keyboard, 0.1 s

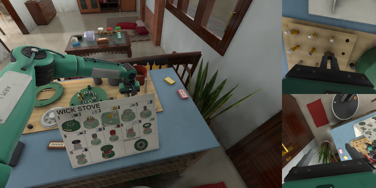R 425 135 255, 0 100 0, -100 0 0, 110. L -65 611 530, 1 100 1, -98 1 -18, 11. Base. Head 0 47. Camera 677, 0 73 68, 100 0 0

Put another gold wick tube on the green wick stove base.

L> a1 r9 x10
